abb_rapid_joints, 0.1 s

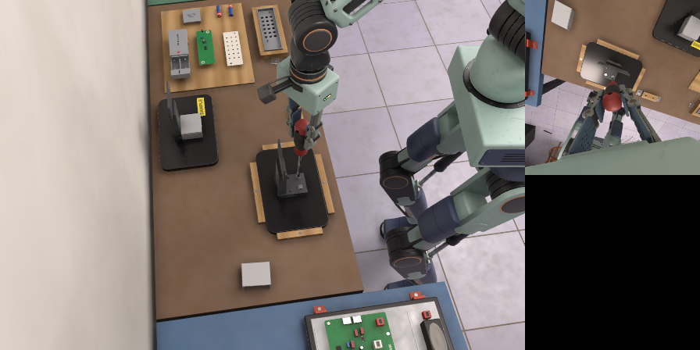R joints -30 20 -15 113 6 48 -32, 443 125 1000, 0 -1 -100, 70 -72 1, 31. Torso joints 386. Base. Camera 497 722 1809, 3 -52 -85, -100 -2 -2
MoveAbsJ [-30.3,19.6,-15.4,113.3,6.1,47.9,-32.5], vmax, fine, tool0;
g_MoveTo 30.7;
Set_torso [385.9];
Set_base [0.0,0.0,0.0];

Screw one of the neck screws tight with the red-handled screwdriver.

MoveAbsJ [-36.0,20.8,-22.3,113.0,9.9,48.4,-6.7], vmax, fine, tool0;
g_MoveTo 0.0;
Set_base [-0.1,0.0,0.0];
